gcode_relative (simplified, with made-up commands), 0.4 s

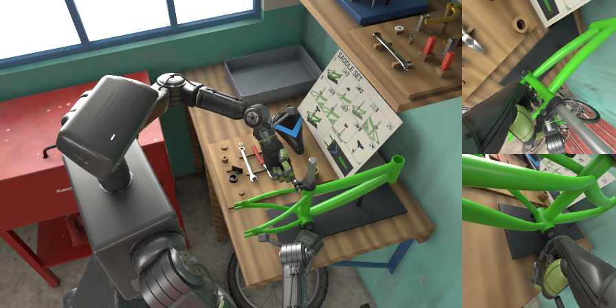R 437 -143 784, 4 1 -100, 86 50 4, 5, tips 18 32 107, 18 60 109, 7 45 64, -10 41 58, -22 41 52. L 476 -19 988, -17 -98 -10, -31 -4 95, 9, tips 17 -30 106, 18 -64 108, 6 -43 74, -10 -40 66, -22 -39 59. Base. Camera 31 -550 1898, 28 59 -75, 88 -47 -5

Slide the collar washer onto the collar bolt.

T1 G91 G1 X0.6 Y0.9 Z29.6 A3.4 B3.1 C-3.5 S0.0
T2 G91 G1 X0.0 Y0.0 Z0.0 A0.0 B0.0 C0.0 S9.0
